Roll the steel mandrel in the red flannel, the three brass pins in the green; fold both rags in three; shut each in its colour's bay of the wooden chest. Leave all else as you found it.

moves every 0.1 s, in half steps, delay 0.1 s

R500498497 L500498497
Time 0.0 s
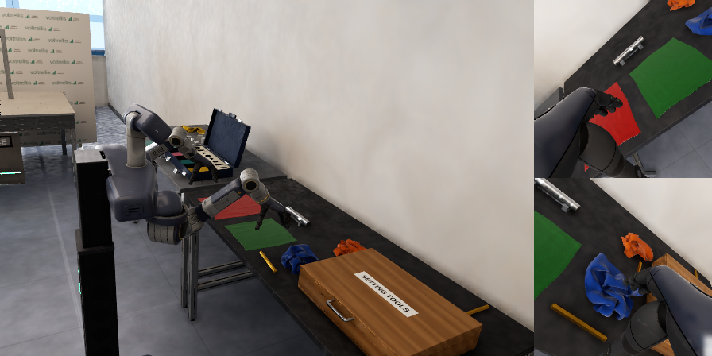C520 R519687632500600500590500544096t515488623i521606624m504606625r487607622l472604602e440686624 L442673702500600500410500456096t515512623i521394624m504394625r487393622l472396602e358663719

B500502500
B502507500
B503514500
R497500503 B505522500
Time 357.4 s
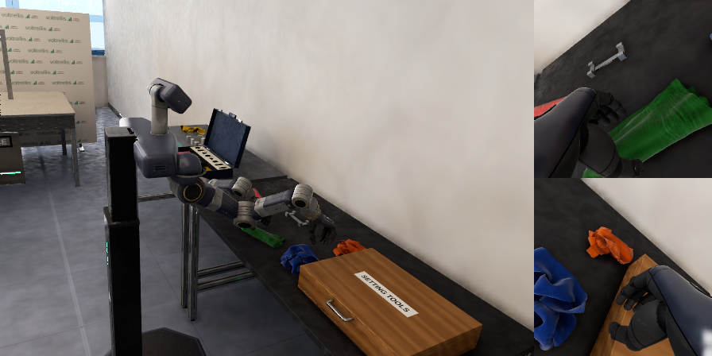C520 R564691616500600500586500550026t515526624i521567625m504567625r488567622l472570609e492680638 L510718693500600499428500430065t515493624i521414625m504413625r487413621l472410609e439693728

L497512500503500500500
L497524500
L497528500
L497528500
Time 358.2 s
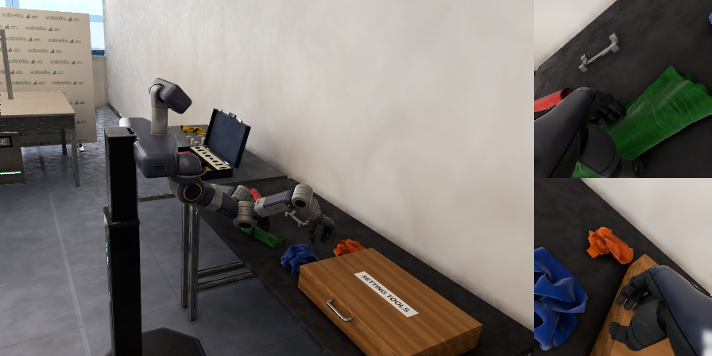C520 R564691617500600500586500550026t515526624i521567625m504567625r488567622l472570609e492680638 L509728693500600501429500430065t515493624i521414625m504413625r487413621l472410609e435697726

L499498499
hold
Lt500496500i500505500m500504500r500504500l500506500
L499498501t500495500i500506500m500505500r500505500l500507500
Lm500505500r500505500l500506500
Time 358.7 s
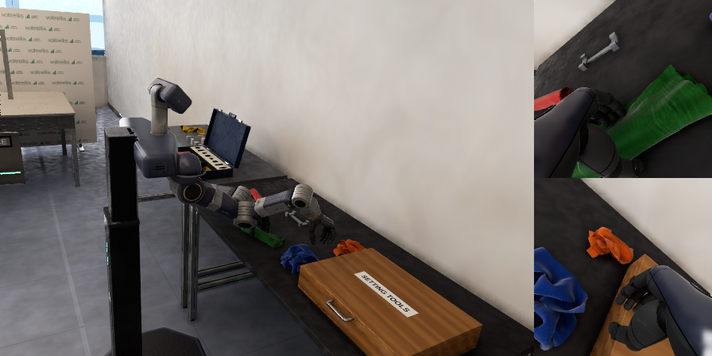C520 R564691616500600500586500550026t515526624i521567625m504567625r488567622l472570609e492680638 L509728693500600501429500430062t515492625i521416625m504415625r487414621l472414609e435697726

L500498503t500496500i500505500m500505500r500505500l500506500
Lt500496500i500505500m500505500r500505500l500507500
L500500503t500496500i500505500m500505500r500505500
L500500503t500496500i500505500m500505500r500505500l500506500
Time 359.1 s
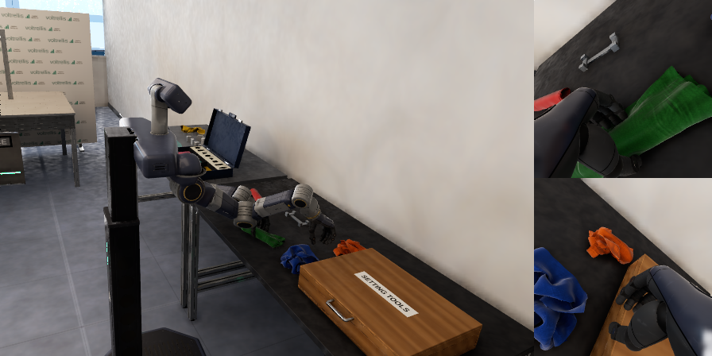C520 R564691616500600500586500550026t515526624i521567625m504567625r488567622l472570609e492680638 L510728693500600500429500430050t515487625i521422625m504421625r487421621l472422609e435697726

L500498503t500496500i500505500m500505500r500505500l500506500
L500498503i500504500m500505500r500505500l500506500
L502500504t500495500i500504500m500505500r500505500l500505500
Lt500494500i500504500m500505500r500505500l500505500e503494505
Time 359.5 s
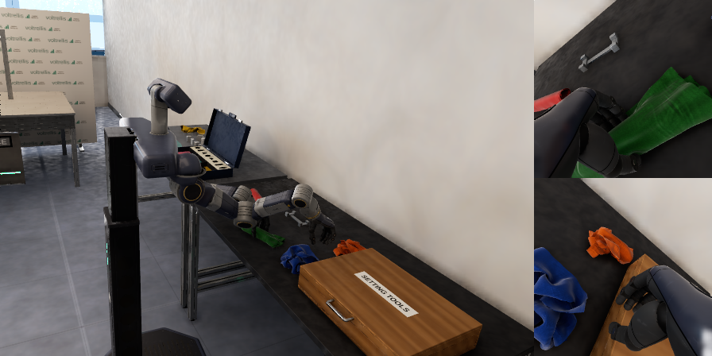C520 R564691616500600500586500550026t515526624i521567625m504567625r488567622l472570609e492680638 L510728693500600500429500430044t515487625i521427625m504427625r487427621l472429609e436697727

L500500503t500499500i500505500m500505500r500505500l500505500
L500500503i500505500m500505500r500505500l500505500
L500500503i500505500m500506500r500505500l501505500
Li500506500m500506500r500505500l501505500
